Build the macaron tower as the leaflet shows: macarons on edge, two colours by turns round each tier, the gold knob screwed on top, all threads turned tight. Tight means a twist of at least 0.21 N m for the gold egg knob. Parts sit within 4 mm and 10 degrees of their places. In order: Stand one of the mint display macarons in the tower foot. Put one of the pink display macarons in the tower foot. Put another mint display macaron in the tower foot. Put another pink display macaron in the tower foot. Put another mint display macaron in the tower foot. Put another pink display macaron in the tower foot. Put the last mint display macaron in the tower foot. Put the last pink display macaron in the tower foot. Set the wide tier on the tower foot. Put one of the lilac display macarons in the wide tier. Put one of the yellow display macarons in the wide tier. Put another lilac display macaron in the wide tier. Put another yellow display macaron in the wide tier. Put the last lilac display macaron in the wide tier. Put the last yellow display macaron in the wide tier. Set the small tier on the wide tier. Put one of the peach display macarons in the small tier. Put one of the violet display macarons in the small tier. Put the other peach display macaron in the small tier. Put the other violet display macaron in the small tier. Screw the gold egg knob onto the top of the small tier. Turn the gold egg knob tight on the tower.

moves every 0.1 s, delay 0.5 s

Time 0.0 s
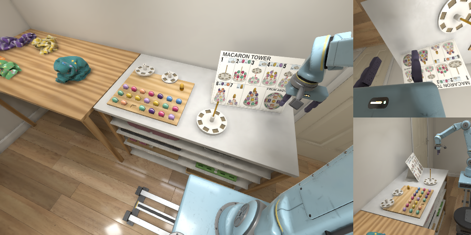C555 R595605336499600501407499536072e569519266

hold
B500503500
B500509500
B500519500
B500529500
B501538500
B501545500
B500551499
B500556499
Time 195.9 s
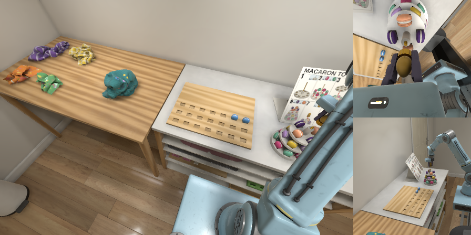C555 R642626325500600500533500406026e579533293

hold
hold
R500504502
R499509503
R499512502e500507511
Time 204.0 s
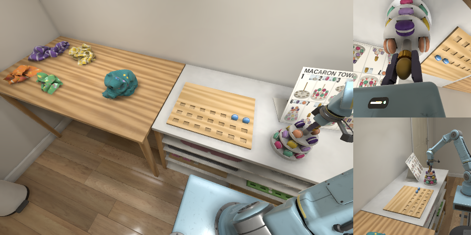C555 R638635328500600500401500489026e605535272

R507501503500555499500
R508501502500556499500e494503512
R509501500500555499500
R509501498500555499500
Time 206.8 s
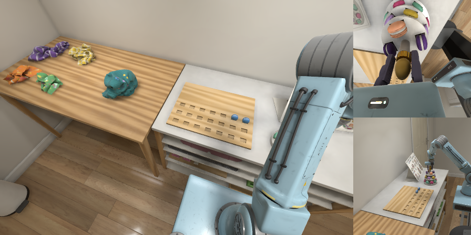C555 R642636325500600500512500401038e574544310

R504500507500446501500
R504500509500445500500
R502500509500446500500
R500500510500445501500
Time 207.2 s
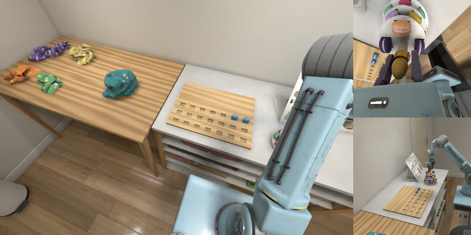C555 R644635324500600500559500419038e578541305

R498500509500444501500
R496501508500445501500
R494500507500445501500
R494500506500445500500
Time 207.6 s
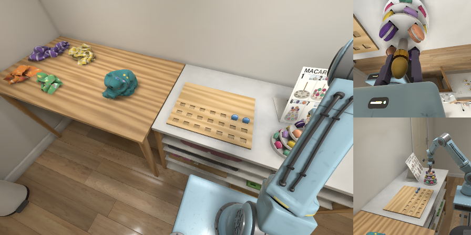C555 R646635328500600500599500488038e585539299

R492500504500445500500
R491500503499446501500
R491500501499445501500
R491500499500444500500
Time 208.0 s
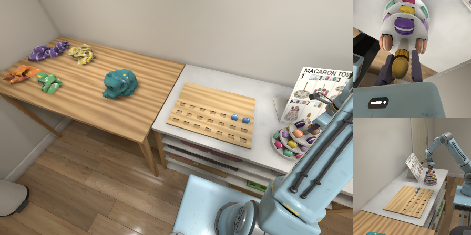C555 R645635331500600500575500566038e590538294

R492500496500445500500
R492500495500446501500
R493500494500445501500
R495500493500445500500e511497482
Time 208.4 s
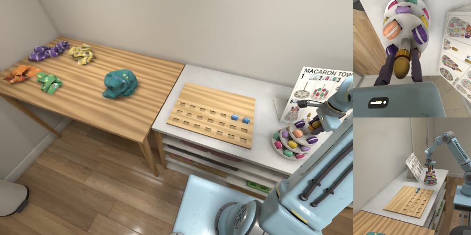C555 R642635333500600500500500600038e593536289

R497500492500445500500
R499500491500445501500
R500500491500444501500
R502500492500445500500
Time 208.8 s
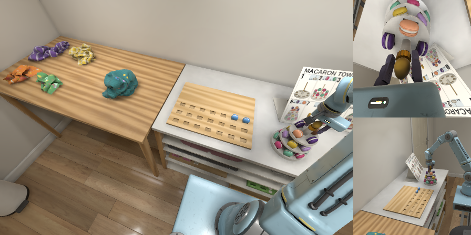C555 R638635331500600500426500567038e596534282

R504500492500446500500
R505500493500446501500
R507500495500446501500
R508500496500447500500
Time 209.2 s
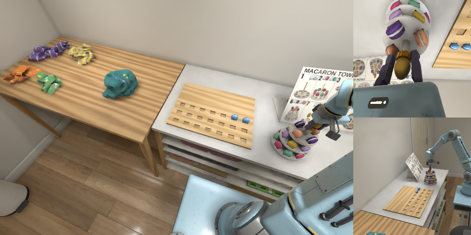C555 R637635328500600500401500489038e601534274

R507501498500449500500
R507501500500453500500e518509488
R506500501500462501500e517509488
R505500500500472501500e512507492
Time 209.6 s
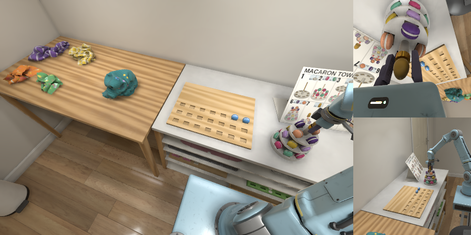C555 R639635325500600500441500419038e607535268

R502500501500484500500
R501500501
hold
hold
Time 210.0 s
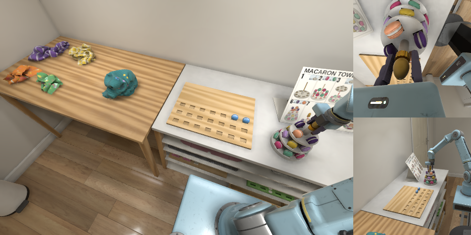C555 R642636324500600500511500401038e613538263

hold
R499500502
R499500504500500500462
R499500503
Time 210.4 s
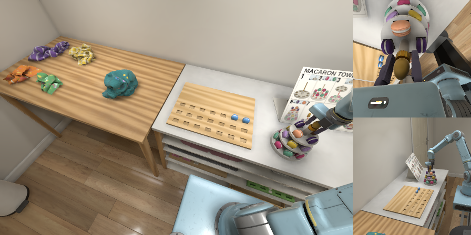C555 R643635324500600500531500405038e615539262

hold
hold
hold
hold
R500500500500501500500
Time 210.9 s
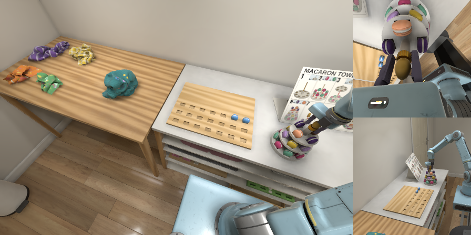C555 R643635325500600500530500405033e615540263

R499500499500509500500
R498501499500519500500
R496501499500531500500
R495501499500542500500
